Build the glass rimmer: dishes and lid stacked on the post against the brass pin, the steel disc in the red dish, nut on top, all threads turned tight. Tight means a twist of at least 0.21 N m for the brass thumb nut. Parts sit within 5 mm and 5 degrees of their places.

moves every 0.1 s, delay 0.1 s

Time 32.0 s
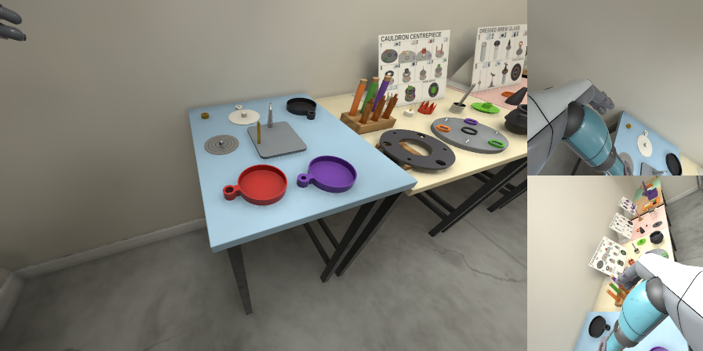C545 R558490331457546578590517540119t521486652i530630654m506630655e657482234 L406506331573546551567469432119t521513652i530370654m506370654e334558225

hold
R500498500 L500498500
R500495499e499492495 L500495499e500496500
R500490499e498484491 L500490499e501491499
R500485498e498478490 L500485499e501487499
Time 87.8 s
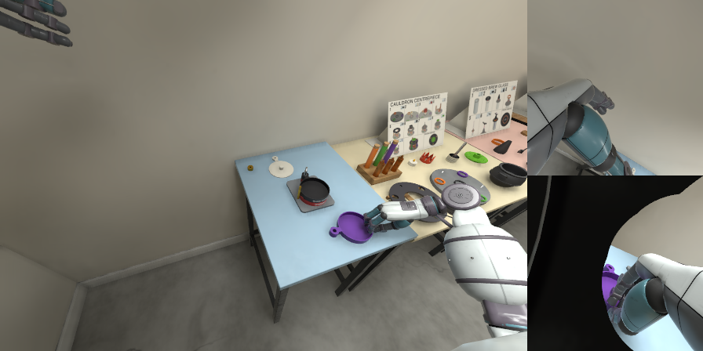C545 R598660338472596506406471519000t523551651i532570654m509569653e626639227 L403513357573546551567469432119t521514652i530370654m506370654e338567248

R500493500
R499483500
R496469501500505500500t501514495i499491497m499492496e500499501
R492459501500512500500t501511495i499492497m499493496
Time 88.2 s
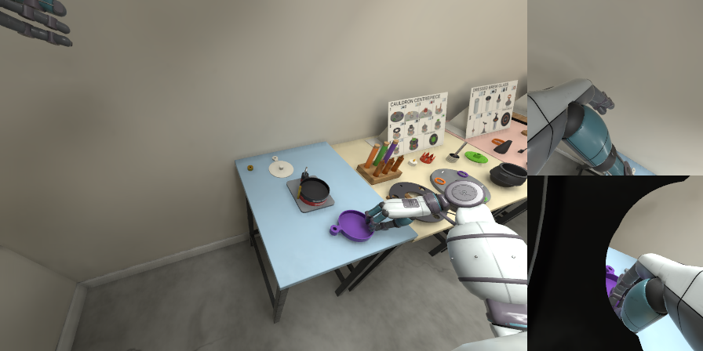C545 R597653338472596507407471522000t523551651i533570654m509569654e627639227 L403513357573546551567469432119t521514652i530370654m506370654e338567248

R487458500500520501500t501515494i499490496m499492496
R484463498500525501500t501518493i499489496m499490495
R480471501501527500500t502520491i498488495
R477477505501527500500m499489494e476517486
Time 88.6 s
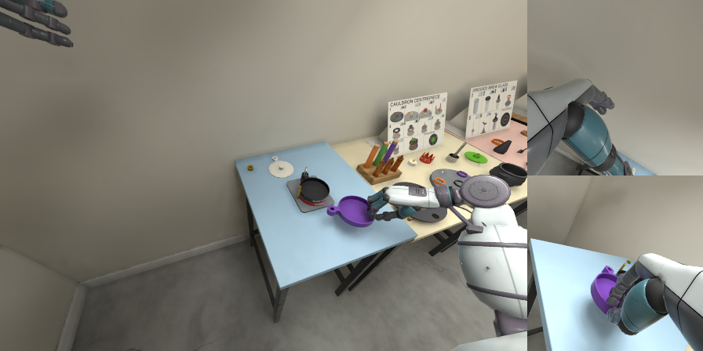C545 R592638338476596514417472548000t523550651i533570654m509569653e625641223 L403513357573546551567469432119t521514652i530370654m506370654e338567248

R473485508501527501500
R471490511501527501500t502520492
R469495512501528500500e463522498
R468497514502528500500e455524503
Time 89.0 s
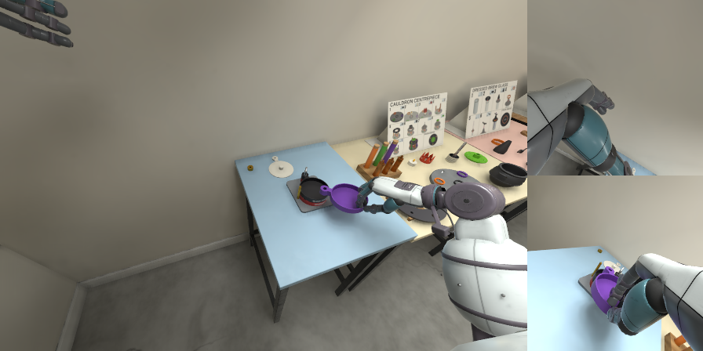C545 R581632343483596522443472578000t523551651i532570654m509569653e614648219 L403513357573546551567469433119t521514652i530370654m506370654e338567248

R466499516502527500500e449524509
R465499519502527500500e443523516
R464500523501528500500e436521523
R462501526501528499500e446514527
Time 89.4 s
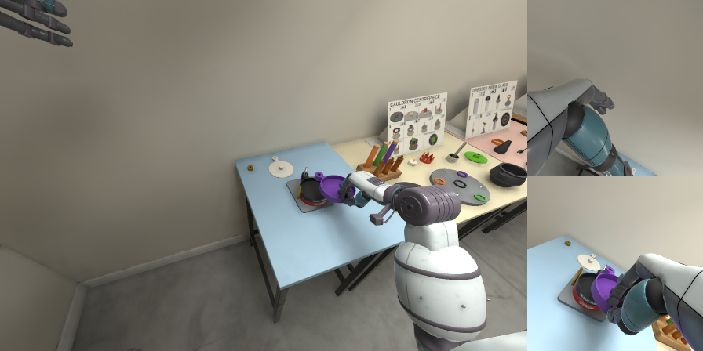C545 R565632352494596528485471595000t523551651i532570654m509569653e586660226 L403513357572546551567469433119t521514652i530370654m506370654e338567249

R461499528501525499500e472505532
R464500528501521499500e484500535
R473500525501514499500e493497531
R481500518501507499500e505495523
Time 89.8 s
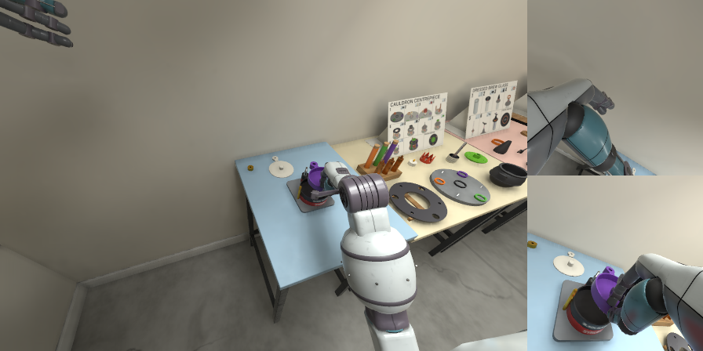C545 R552631362503596529513471595000t523551651i532570654m509569653e577661237 L403513357573546551567469433119t521514652i530370654m506370654e338567248

R491501509e508497512
Re504499503
hold
hold
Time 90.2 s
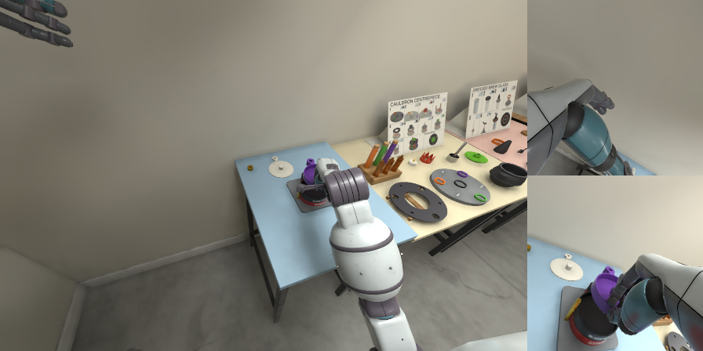C545 R548631365505596529517471594000t523551651i532570654m509569653e579660244 L403513357573546551567469432119t521514652i530370654m506370654e338567248

R500501500500499500500
R501502500500497500500
R501502499500495500500
R502503498500494500500
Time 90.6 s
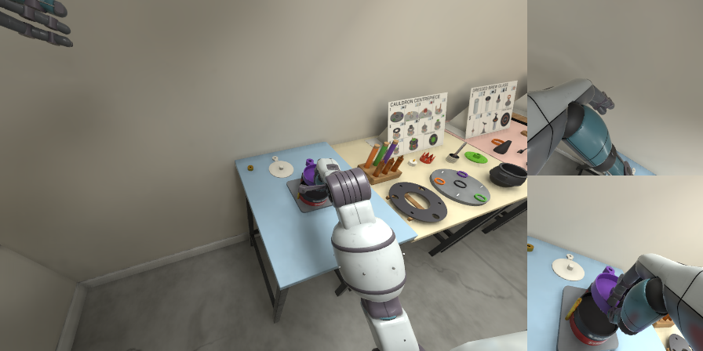C545 R549632365505596529514471595000t523551651i532570654m509569653e580659243 L403513357573546551567469433119t521514652i530370654m506370654e338567248

R502506498500495500500
R502509498500496500500
R500512499
R500512500501499500500
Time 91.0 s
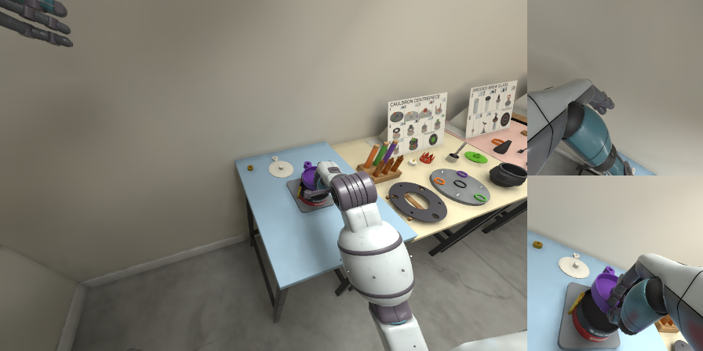C545 R549635365503596529507471595000t523551651i532570654m509569653e584659240 L403513357573546551567469432119t521514652i530370654m506370654e338567248

R500508500
hold
hold
Rt501519492m499490495
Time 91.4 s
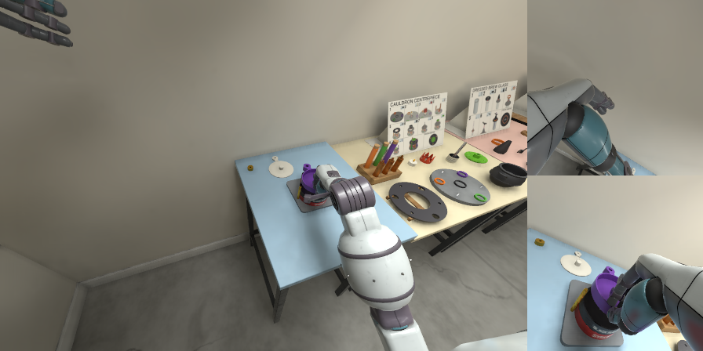C545 R549638365503595530507470595000t523551651i532570654m509569653e584659237 L403513357573546551567469432119t521514652i530370654m506370654e338567248

R500500500
R499501500
R499503500
R500505500
R500508500
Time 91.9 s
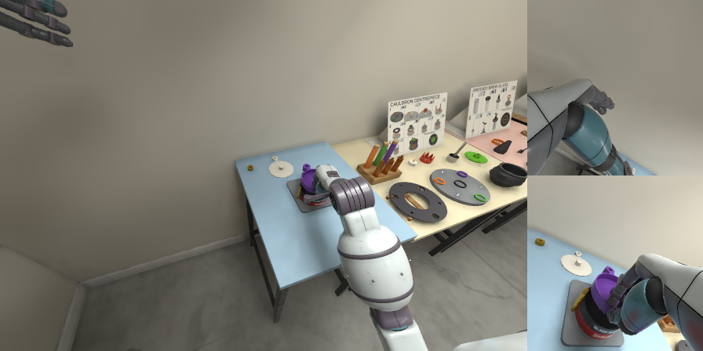C545 R549639365503595530507470595000t523551651i532570654m509569653e584659236 L403513357573546551567469433119t521514652i530370654m506370654e338567248

R500509500
R500509500
R499510500
R499510500500501500500
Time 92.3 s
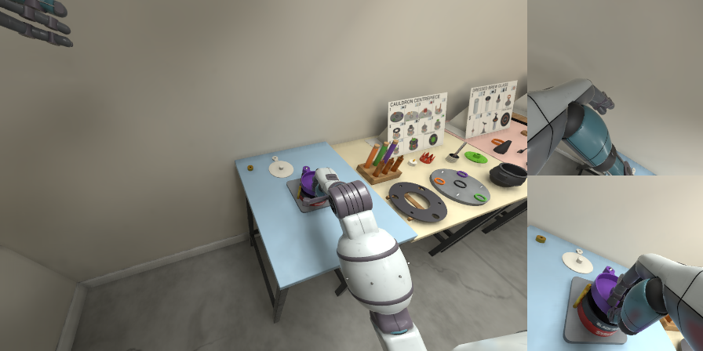C545 R549642365503595530507470595000t523551651i532570654m509569653e584660234 L403513357573546551567469433119t521514652i530370654m506370654e338567248

R498507499501502500500
R496504499502503500500
R495503499502503500500
R496503499502503500500
